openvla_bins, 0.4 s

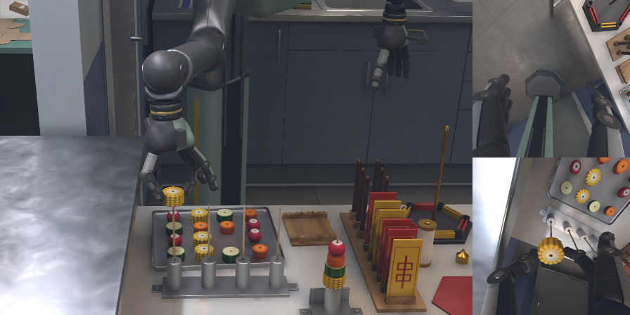R -122 64 1396, 5 95 30, 83 -21 52, 37, tips 0 -29 145, 23 84 143, 0 26 146, -23 78 145. L 402 -212 1918, -2 91 41, -57 32 -75, 126, tips 0 76 145, 23 -74 147, 0 -74 147, -23 -74 147. Base. Camera 855, 2 -91 -41

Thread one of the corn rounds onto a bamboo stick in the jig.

128 149 138 123 130 124 46 128 128 128 128 128 128 128 128 128 128 128 128 128 128 128 128 128 128 255 128 128 128 128 128 128 128 128 128 128 128 128 128 128 128
